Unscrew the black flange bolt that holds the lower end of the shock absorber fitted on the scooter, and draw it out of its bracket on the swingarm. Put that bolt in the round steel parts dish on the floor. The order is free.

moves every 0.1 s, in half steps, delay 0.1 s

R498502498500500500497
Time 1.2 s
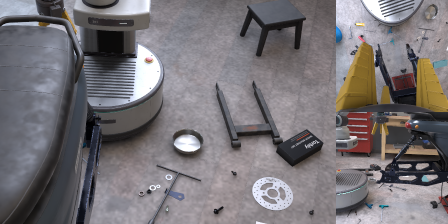C543 R412729588500600500600500499101e428632638

R505508495498508500500
R516520489494522501491
R528532480492540500500
R539544473487554499491
R547550470483562497500
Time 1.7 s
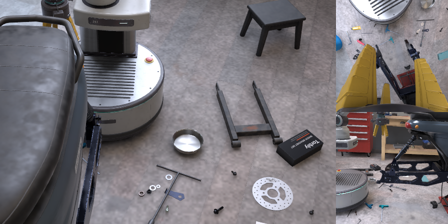C543 R417734585498600495597501477091e430632637

R549550469483564495491
R547548470482564491500
R547550472481564490492
R547548472483564485500
R547548472484564483492
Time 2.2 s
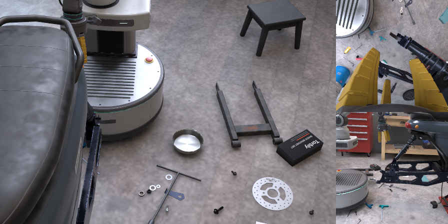C543 R431747577497598481567487427075e435636630

R547548470484562481500
R545548470483562479491
R543548473485562477500
R543548473485560475491
R543546473486560472500
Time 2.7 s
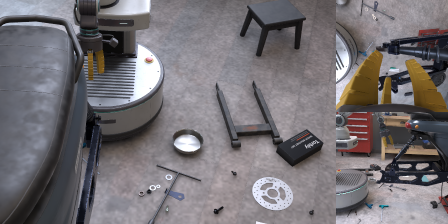C543 R444760570500595467511468406061e441643620

R541546473488558470494
R537542474488552470500
R530536477490544473496
R521528481494534479500
R513522485494526483500
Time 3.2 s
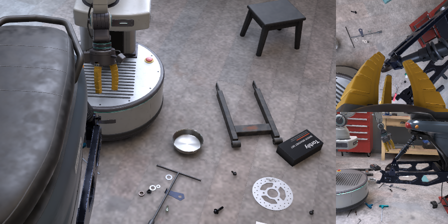C543 R456771564504590457459462417051e449653611

R504514491498516488500
hold
hold
R491502498
hold
hold
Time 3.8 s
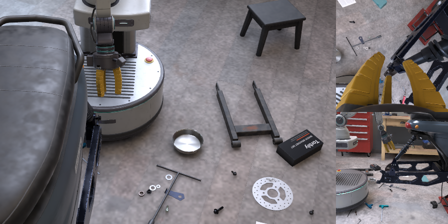C543 R458773562506589455448464422051e451656609

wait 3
R487504497
R485504495
R483504495500500500500
R483504497
hold
hold
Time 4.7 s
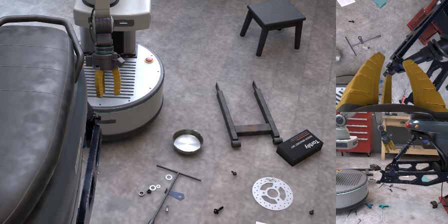C543 R457773562505589455448463423051e450656609

hold
R490520490500498500483
R489542484
R486566474
R485576468
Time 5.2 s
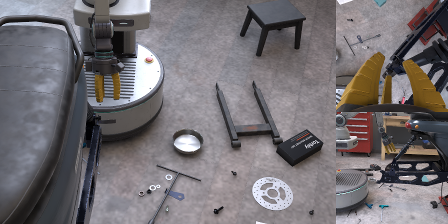C543 R457779560505589455449463422051e450660607

R485572468500498500500
R486560472
R487546476
R488532482
R488518490500500498500
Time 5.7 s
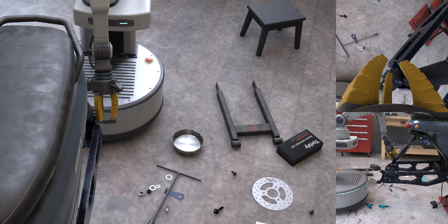C543 R456795553504589455450463422035e450677598

hold
R491502498
hold
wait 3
R490502500500500500487
hold
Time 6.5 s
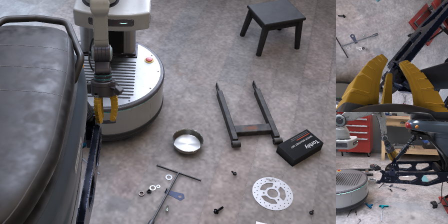C543 R456796552504589455450463422035e450679598

R487504499
R483504497
R481504498
R482502500
R485502499
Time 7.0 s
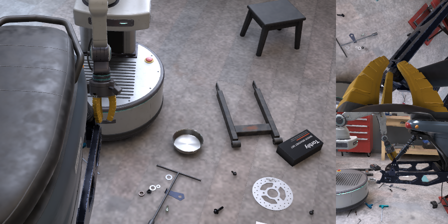C543 R454796553504589454450462422024e449679597

hold
R489504498500500500476
hold
hold
hold
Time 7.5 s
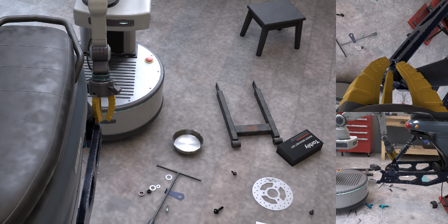C543 R454796552504589454450462422017e449678597

hold
hold
hold
hold
R493504497
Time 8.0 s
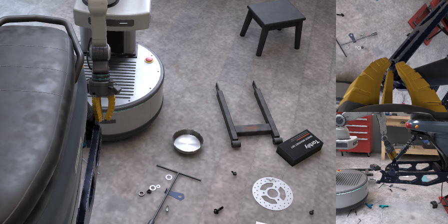C543 R454795553504589454450462422014e449678598

R495504497502500498500
R495504497510500498500
R495504497518500500500
R495506497525500501500
R495506497529500500500
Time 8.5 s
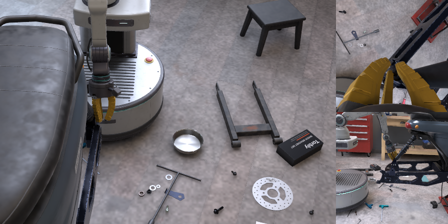C543 R454795553503593463450469419014e449678598

R494504499531500502500
R494504499529500500500
R498504498516500501500
R502504498
R507504496
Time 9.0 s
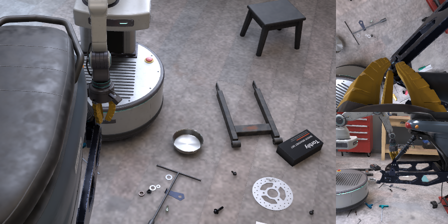C543 R454796553501599484449486415014e449680597

R512504498502500498500
R518504498
R524504497
R528504498
R528504498499498496500
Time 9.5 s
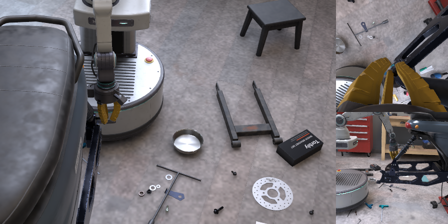C543 R459796553501599484449487415013e452681597

R524504497
R516502497
R507502496
R500502498
hold
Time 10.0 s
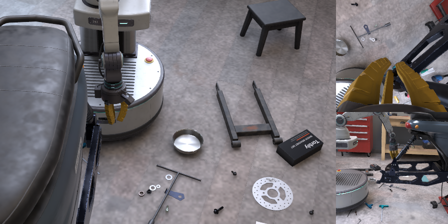C543 R465796553502599484450487414013e456681598

hold
hold
hold
R497502496
R499502496
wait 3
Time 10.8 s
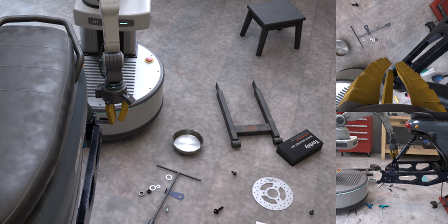C543 R466796553502599484450487414013e456681598

R516502509502496498500
R539504521502490498500
R557510537502484500500
R570520553504478499500
R574532562504476499500
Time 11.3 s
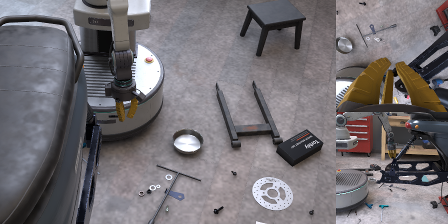C543 R476797559503599485458488410013e462680599

R569540567504478499500
R564546571506478499500
R560552571506478501500
R557554570506478501500
R557554570504478499500
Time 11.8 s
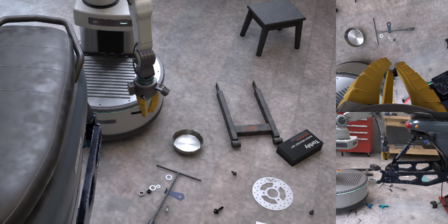C543 R494809578504599490478491403013e478685604

R557552570504476499500
R559548569504476501500
R565546568504474501500
R567544568504474501500
R565544568504474501500
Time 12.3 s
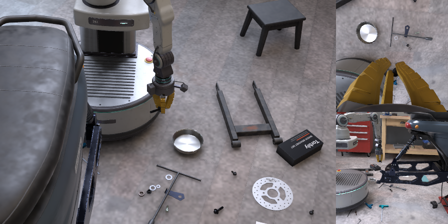C543 R510821596504600494499494400013e495696612

R565544568504474501500
R568544570504474501500
R568542570504474501500
R567542568504474501500
R565542566504474501500
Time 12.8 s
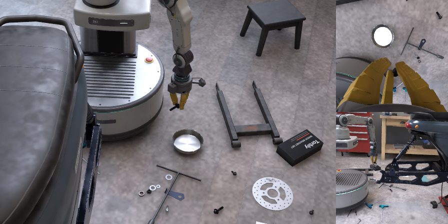C543 R530833617502600498526497403013e510708628

R557536560502478502500
R547530549502484500500
R536522535502488500500
R525516523502492500500
R511508512502496500500
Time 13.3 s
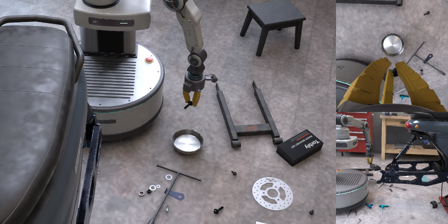C543 R544842631500600499542499409013e517720642

hold
hold
hold
R500502500
hold
R500506500
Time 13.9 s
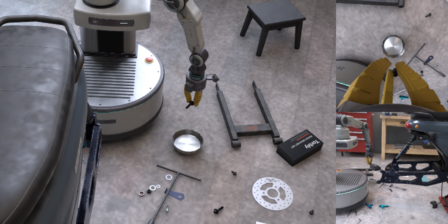C543 R545842632500600499543499410013e517721643

R498516498e500520502
R498530500e500532502
R498538500e500542502
R500546500e499550504
R500552498e499558504
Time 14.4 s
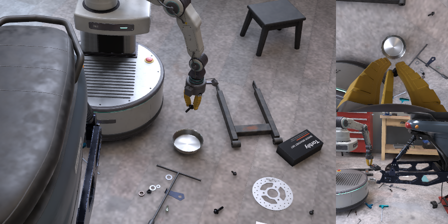C543 R545849632500600499543499410013e517727643

R498552500e498554502
R500544500e500546502
R500544500e500548502
R500544500e500548502
R498544500e500548502
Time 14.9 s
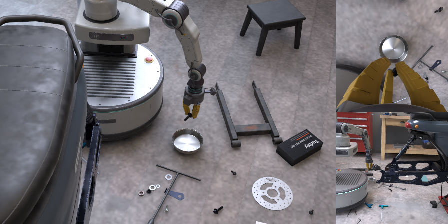C543 R545863632500600499543499410013e517741644

R500542500e500546502
R500542498e500546502
R500546498e500550502
R498548500e498550502
R498544500e500546502
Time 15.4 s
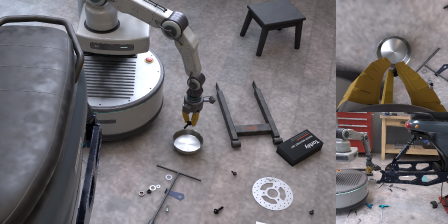C543 R545875632500600499543499410013e517753643

R500542500e500546502
R500542500e500546502
R500542500e500546502
R500538500e500542502
R498530500e502532502
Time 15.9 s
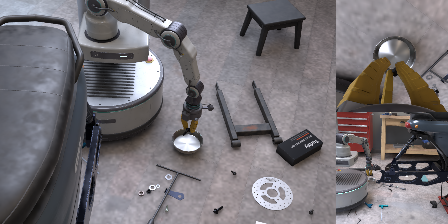C543 R545885632500600499543499410013e517764644

R498520500e502522500
R500510500
hold
hold
hold
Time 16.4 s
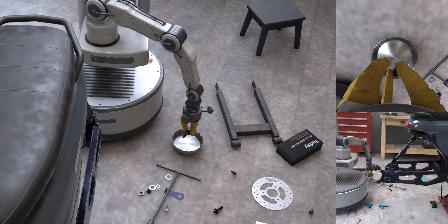C543 R545889632500600499543499410013e518769644

hold
R498516500
R498532502
R498546502
R498550502
R498546500
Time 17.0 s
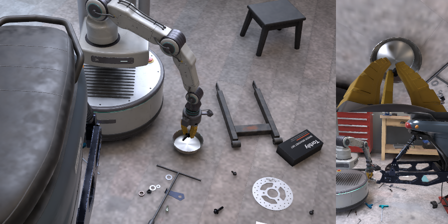C543 R545895632500600499543499410013e516775644

R500538500
R500528500
R500520500
R500510500
R498504500
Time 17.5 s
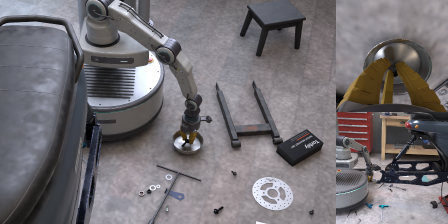C543 R545905632500600499543499410013e513787646

hold
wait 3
R500500502
R503500504
R502500502502498500500
hold
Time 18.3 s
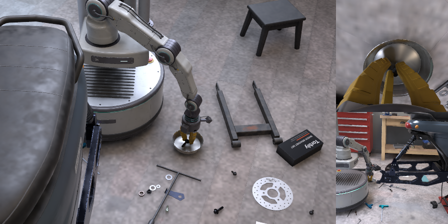C543 R545905632500600499543499410013e513787646

R500500500
hold
R500500500502500498519
hold
hold
hold
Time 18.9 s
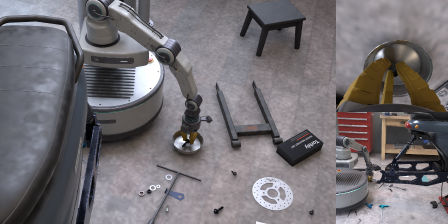C543 R545905632500600499543499410013e513787646

hold
hold
hold
hold
R500498500
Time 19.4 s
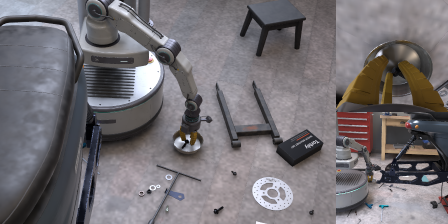C543 R545905632500600499543499410030e513787646

R500480500
R500458500502500500540
R500430500502500500540
R498412500502500500540
R500402500502500500540
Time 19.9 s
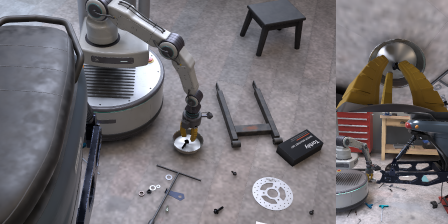C543 R545896632500600499543499410030e516776645

R500406500502500502540
R500424500502500502540
R498446500502500502533
R498472500
hold
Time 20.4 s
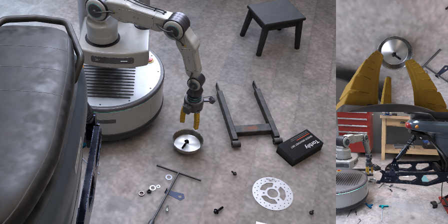C543 R545875632500600499543499410060e519752643

hold
hold
hold
hold
hold
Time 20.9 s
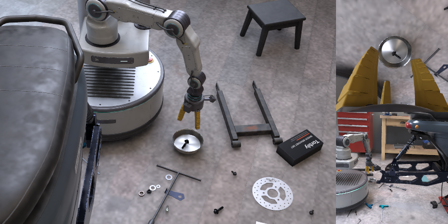C543 R545872632499600499543500410081e519751643

hold
hold
hold
hold
hold
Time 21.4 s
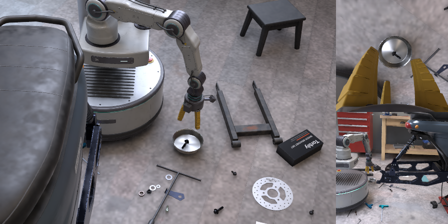C543 R545872632499600499543500410081e519751643

done
